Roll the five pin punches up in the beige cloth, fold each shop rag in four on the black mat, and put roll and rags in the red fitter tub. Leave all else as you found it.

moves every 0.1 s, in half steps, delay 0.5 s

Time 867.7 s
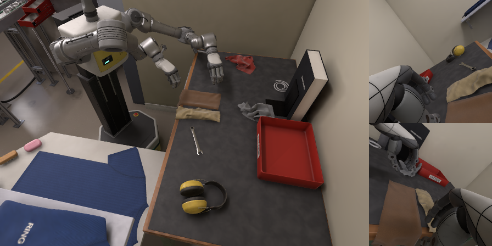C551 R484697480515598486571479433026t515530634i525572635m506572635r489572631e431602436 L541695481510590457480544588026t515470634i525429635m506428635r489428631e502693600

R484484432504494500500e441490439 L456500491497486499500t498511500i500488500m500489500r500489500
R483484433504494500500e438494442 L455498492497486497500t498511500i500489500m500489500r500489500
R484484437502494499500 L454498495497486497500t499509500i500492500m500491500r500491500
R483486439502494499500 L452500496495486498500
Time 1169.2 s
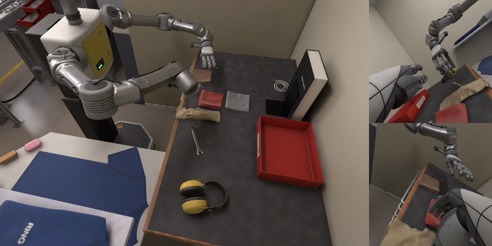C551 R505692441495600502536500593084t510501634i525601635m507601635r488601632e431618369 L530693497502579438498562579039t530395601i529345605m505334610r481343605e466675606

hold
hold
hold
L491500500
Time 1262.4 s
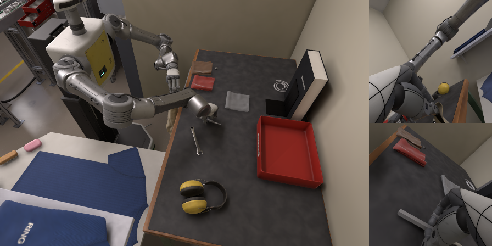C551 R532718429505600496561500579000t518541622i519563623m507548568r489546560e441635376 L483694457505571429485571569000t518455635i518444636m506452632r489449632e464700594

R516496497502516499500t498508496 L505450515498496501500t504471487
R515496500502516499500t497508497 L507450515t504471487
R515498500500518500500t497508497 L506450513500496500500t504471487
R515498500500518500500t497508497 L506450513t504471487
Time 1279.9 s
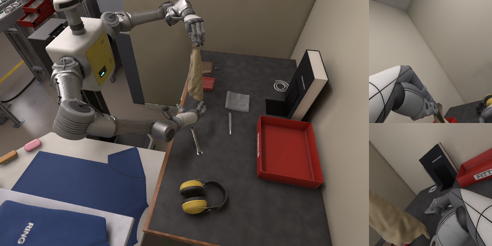C551 R506688430502531595600500498104t509490633i525611635m506613636r489613631e412625356 L514631471522571433469570564000t518455635i518444636m506452632r489449632e477652598

L504498505499480503500t504471487
L505498506498478501500t504471487
L504498505500480500500t504471487
L504498505501480502500t504471487
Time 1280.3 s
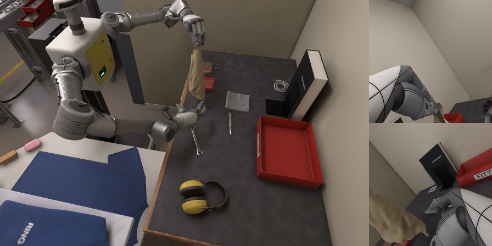C551 R506688430502531595600500498104t509490633i525611635m506613636r489613631e412625356 L515631472528571435461570560000t518455635i518444636m506452632r489449632e479655596

L504498505501478502500t504471487
L504498505501478502500t504471487
L504498505501480502500t504471487
L504498505501480502500t504471487
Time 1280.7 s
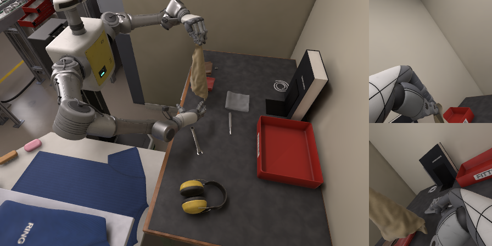C551 R506688430502531595600500498104t509490633i525611635m506613636r489613631e412625356 L517631473537571440451570552000t518455635i518444636m506452632r489449632e480658592

R497498503 L505498506501480502500t504471487
L505498506501480502500t504471487
L506498504501478502500t504471487e509488476
L506496504501478502500t504471487
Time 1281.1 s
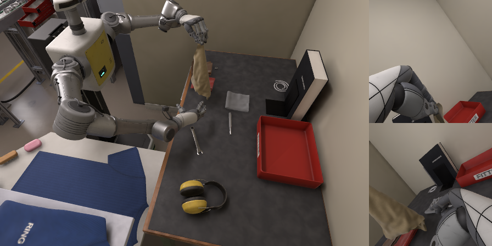C551 R506688430502531595600500498104t509490633i525611635m506613636r489613631e412625356 L519631474544572447442568544000t518455635i518444636m506452632r489449632e482658588

L504498505501478502500t504471487
L504498505499480503500t504471487
L506498504499480503500t504471487
L507498506501478502500t504471487
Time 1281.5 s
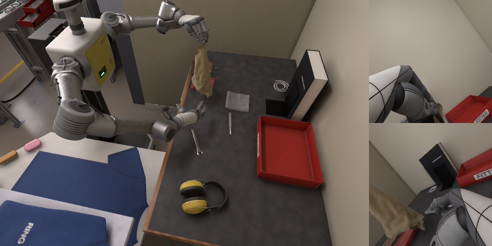C551 R506688430502531595600500498104t509490633i525611635m506613636r489613631e412625356 L521631475551573455434567534000t518454635i518444636m506452632r489449632e484656583

L505498506500478500500t504471487
L505498506501480502500t504471487
L506498504501482502500t504471487
L504496505501484502500t504471487
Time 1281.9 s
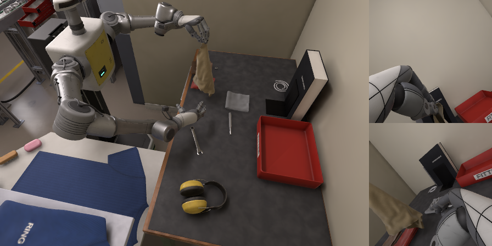C551 R506688430502531595600500498104t509490633i525611635m506613636r489613631e412625356 L523631475556574462429566524000t518454635i518444636m506452632r489449632e485654577

L502498505501486502500t504471487
L502498504500486500500t504471487
L502498504500488500500t504471487
L502498504500492500500t504471487
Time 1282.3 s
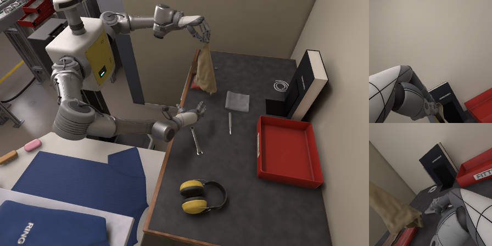C551 R506688430502531595600500498104t509490633i525611635m506613636r489613631e412625356 L525631476560575471425565513000t518454635i518444636m506452632r489449632e487652571

L502498504500494500500t504471487
L499498503500496500500t504471487
Lt504471487e500496500
Lt504471487
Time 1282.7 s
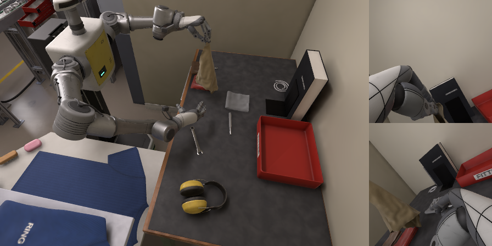C551 R506688430502531595600500498104t509490633i525611635m506613636r489613631e412625356 L526631477562575478424564505000t518454635i518444636m506452632r489449632e487651567

Lt504471487
Lt504471487
Lt504471487
Lt504471487
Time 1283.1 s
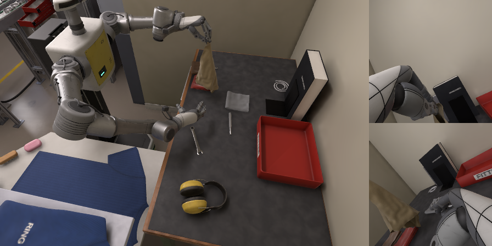C551 R506688430502531595600500498104t509490633i525611635m506613636r489613631e412625356 L527631477563575480423564502000t518454635i518444636m506452632r489449632e488650566

Lt504471487
Lt504471487
Lt504471487
Lt504471487
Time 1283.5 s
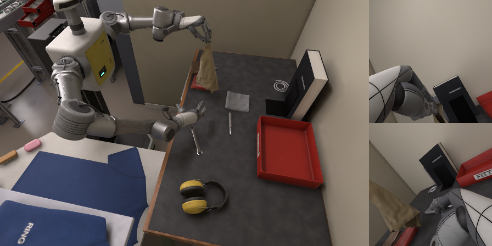C551 R506688430502531595600500498104t509490633i525611635m506613636r489613631e412625356 L527631477563575480423564502000t518454635i518444636m506452632r489449632e488650566

Lt504471487
Lt504471487
Lt504471487
Lt504471487
Lt504471487
Lt504471487
Lt504471487
Lt504471487
Lt504471487
Lt504471487
Lt504471487
Lt504471487
L499498507t504471487
Lt504471487
Lt504471487
Lt504471487
Lt504471487
Lt504471487
Lt504471487
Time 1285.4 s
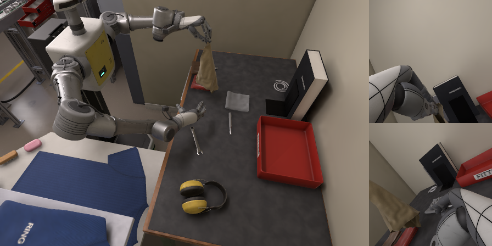C551 R506688430502531595600500498104t509490633i525611635m506613636r489613631e412625356 L527631478563575480423564502000t518454635i518444636m506452632r489449632e487650566

Lt504471487
Lt504471487
Re497522493 Lt504471487
Re485544482 Lt504471487
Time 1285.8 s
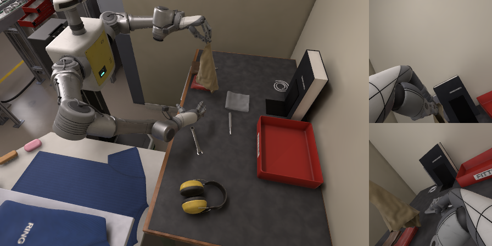C551 R506688430502531595600500498104t509490633i525611635m506613636r489613631e412625356 L527631478563575480423564502000t518454635i518444636m506452632r489449632e487650566

Re479558479 Lt504471487
Re480560481 Lt504471487
Re482554484 Lt504471487
Re489554490 Lt504471487
Re490556492 Lt504471487
Re490548492 Lt504471487
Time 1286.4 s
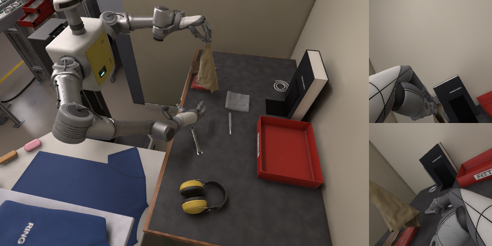C551 R506688430502531595600500498104t509490633i525611635m506613636r489613631e408632353 L527631478563575480423564502000t518454635i518444636m506452632r489449632e487650566

Re494546496 Lt504471487e500498500
Lt504471487
Lt504471487
Lt504471487
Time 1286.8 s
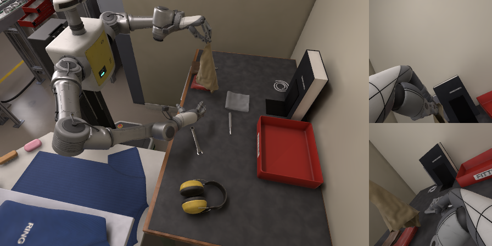C551 R506688430502531595600500498104t509490633i525611635m506613636r489613631e404644350 L527631478563575480423564502000t518454635i518444636m506452632r489449632e487650567

Lt504471487
Lt504471487
Rt501504501i500499500m500498500r500498500 Lt504471487
R494496507500504500500t501507501i500496500m500494500r500495500 Lt504471487
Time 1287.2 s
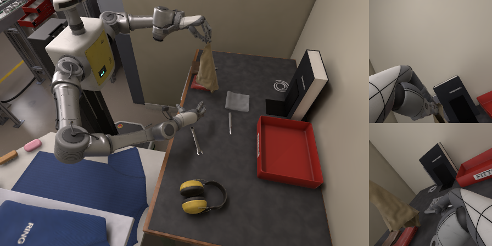C551 R506688430502531595600500498104t509490633i525611635m506613636r489613631e402649349 L527631477563575480423564502000t518454635i518444636m506452632r489449632e487650567

R492496512500510500500t502510501i500493500m500491500r500492500 Lt504471487
R488496517499514498500t502510500i500494499m500489500r500490500 Lt504471487
R485496520500518500500t502509500m500489500r500489500 Lt504471487
R482496528500522500500t501509500i500495499m500489500r500489500 Lt504471487
R479494531500524500500t502509500i500493500m500489500r500489500 Lt504471487
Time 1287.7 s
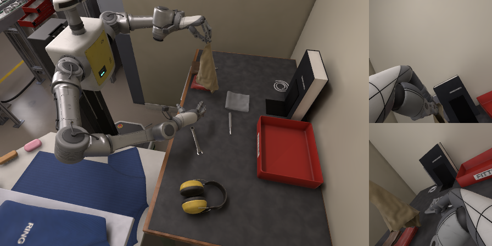C551 R506688430503531595600500497099t509494634i525607637m506611636r489611631e402650349 L527631478563575480423564502000t518454635i518444636m506452632r489449632e487650567

R481492531500528500500t502510500i500490500m500489500r500489500 Lt504471487
R485492531500528500500t500502500i500489500m500495500r500495500 Lt504471487
R489494534501528497500t500502500i500496500m500496500r500496500 Lt504471487
R491494537501528497500t500502500i500496500e511592543 Lt504471487
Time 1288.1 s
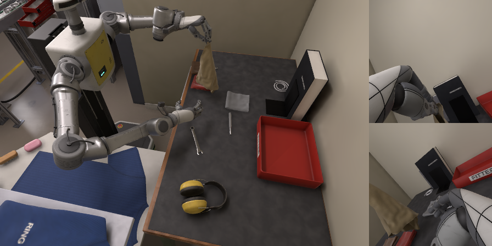C551 R504687434515531594599500484077t511506634i525600636m506597636r489598631e395665348 L527631478563575480423564502000t518454635i518444636m506452632r489449632e487650567

R492494536502528499500t500502500i500499500e522578547 Lt504471487
R495492537502526499500t500506499i500496499m500497499 Lt504471487
R499494540500526500500t500501500i500499500m500500499 Lt504471487
R501494541499528498500t500503500i500498500m500499500 Lt504471487
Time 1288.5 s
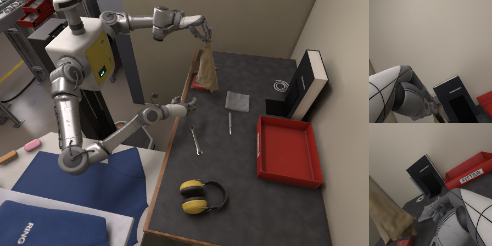C551 R501686440535532588593500464059t512512634i525588636m506588636r489589631e390689354 L527631478563575480423564502000t518454635i518444636m506452632r489449632e487650567

R502494543499528498500t500499500i500501500m500501500 Lt504471487
R502494543500526500500t500499500 Lt504471487
R503494545500526500500e558538570 Lt504471487
R504494547499526498500e563532575 Lt504471487
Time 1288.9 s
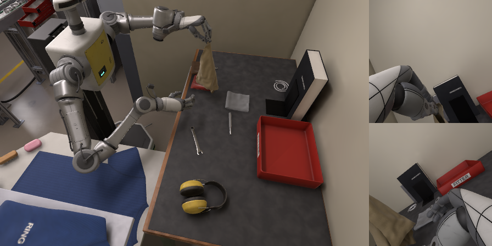C551 R501685446552531579583500445052t513517634i525586635m506585635r489587631e395704364 L527631478563575480423564502000t518454635i518444636m506452632r489449632e487650567

R505496548499526498500e562530582 Lt504471487
R506494548500526500500e560522583 Lt504471487
R507494545500522500500e552514575 Lt504471487
R505496540499518498500e542508562 Lt504471487
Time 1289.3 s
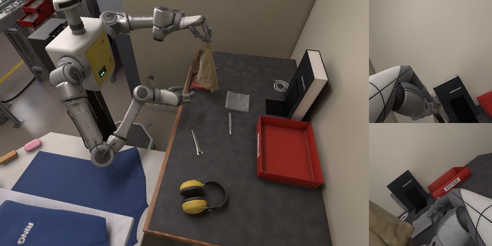C551 R503684453568531566570500428054t513516634i525586635m506586635r489587631e405716379 L527631478563575480423564502000t518454635i518444636m506452632r489449632e487650567

R503496530499514498500 Lt504471487
R502496519500510500500 Lt504471487
Lt504471487
Lt504471487
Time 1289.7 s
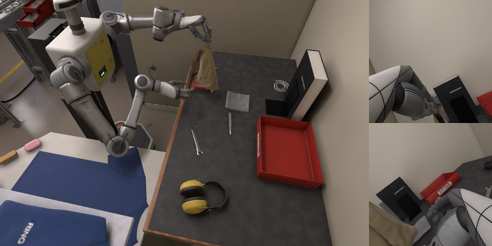C551 R504684460580531552555500416054t513516634i525587635m506586635r489587631e417721395 L527631478563575480423564502000t518454635i518444636m506452632r489449632e487650567

Lt504471487
L498498501t504471487
Lt504471487
Lt504471487
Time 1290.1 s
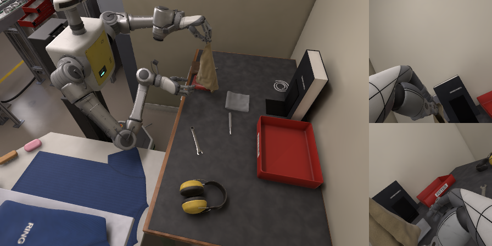C551 R505683464584530546548500412054t513516634i525587635m506586635r489587631e421722403 L527631478563575480423564502000t518454635i518444636m506452632r489449632e487650567

Lt504471487
Lt504471487
Lt504471487
Lt504471487
R500502504 Lt504471487
R507512521499502498500 Lt504471487
R514522535501504497500 Lt504471487
R519522542503506497500e512508536 Lt504471487
R522520538503506497500 Lt504471487
R528514527501506497500 Lt504471487
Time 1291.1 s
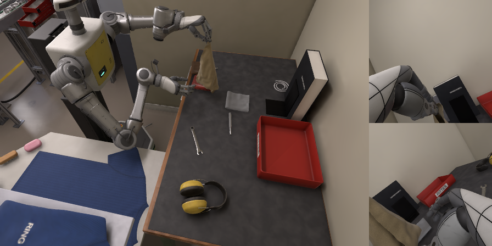C551 R506683464584531546548500412054t513516634i525587635m506586635r489587631e421722403 L527631478563575480423564502000t518454635i518444636m506452632r489449632e487650567

R529508515501504497500 Lt504471487
R528502503502504495500 Lt504471487
R527500496502506495500r500499500e511492504 Lt504471487
R523500494501506497500t500505500i500497500m500499500e512490503 Lt504471487
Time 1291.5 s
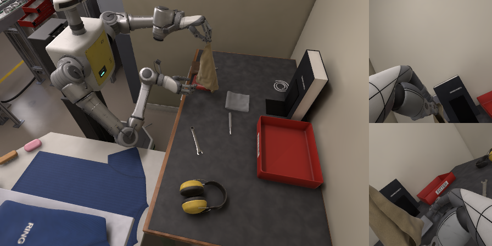C551 R509688471586529543545500411054t513516634i525587635m506586635r489587631e424724411 L527631478563575480423564502000t518454635i518444636m506452632r489449632e487650567

R523500494501504497500t500502500i500498500r500498500e510494502 Lt504471487
R519498494t500501500i500499500r500496500e509494500 Lt504471487
R515496493t500506499i500496500m500498500r500494500e508492498 Lt504471487
R510494493t501517497i500491499m500495499 Lt504471487
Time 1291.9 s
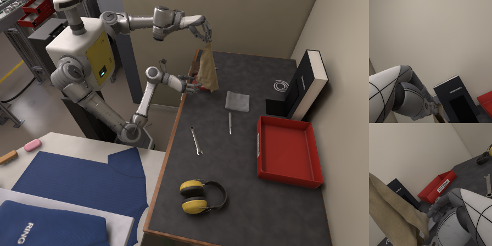C551 R517690474588525539541500409054t513516634i525587635m506586635r489587631e426723414 L527631478563575480423564502000t518454635i518444636m506452632r489449632e487650567

R505496496t502526494i499486498m500492499 Lt504471487
R500496500t502523495i499487498m500491499r500496500 Lt504471487
R498496501t500516496i499489498m500492499r500494500 Lt504471487
Rt499509498i500492499m500492499r500493500 Lt504471487
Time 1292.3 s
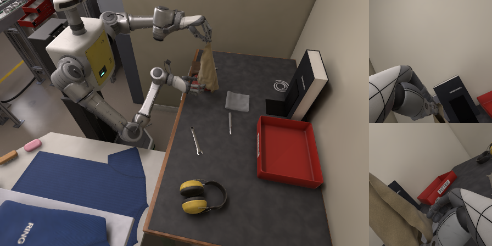C551 R522690473589524538539500408051t513518634i525585635m506585635r489584631e428722414 L527631478563575480423564502000t518454635i518444636m506452632r489449632e487650567

R496496502t497485505i501505502m500501501r500498500 Lt504471487
R495496504t497486506i501504503m500500502r499497500 Lt504471487
R494496505t498490505i501502502m500498502r499495500 Lt504471487
R494498505m500492501 Lt504471487
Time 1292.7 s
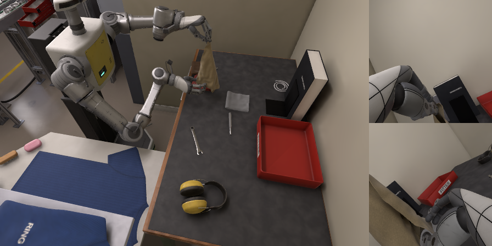C551 R523689472589524538539500408014t518543629i524570633m506576634r489579631e428721414 L527631478563575480423564502000t518454635i518444636m506452632r489449632e487650567

R494498505t501504500i500495500m500495500r500495500 Lt504471487
R494498505500502500500t501504500i500496500m500494500r500495500 Lt504471487
R494498507t501504500i500496500m500495500r500495500 Lt504471487
R496498506i500495500m500495500r500495500 Lt504471487
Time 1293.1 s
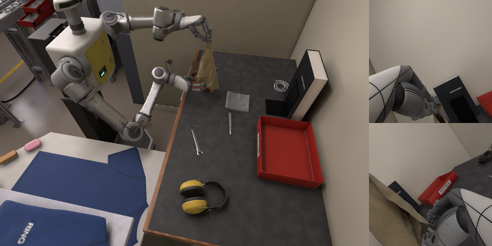C551 R523689473589524538539500408022t516534634i525570635m506573635r488572631e428722415 L527631478563575480423564502000t518454635i518444636m506452632r489449632e487650567

R496498506t501503500i500495500m500494500r500495500 Lt504471487
Rt501503500i500495500m500494500r500495500 Lt504471487
Rt501504500i500495500m500494500r500494500 Lt504471487
Ri500495500m500494499r500494500 Lt504471487
